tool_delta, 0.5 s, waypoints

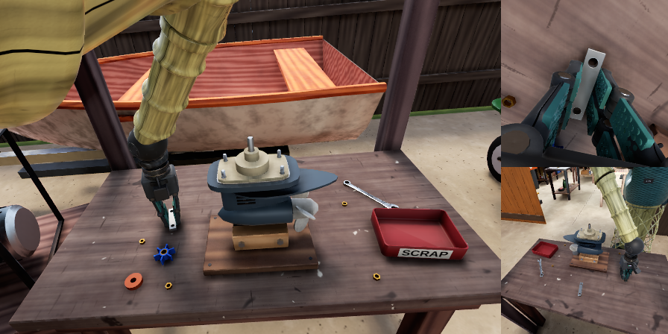R -258 528 561, 0 100 0, 96 0 27, 17. Base. Camera 553, -4 56 83, 100 7 0

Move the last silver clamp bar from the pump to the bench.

R500500508500500500483 B500500500
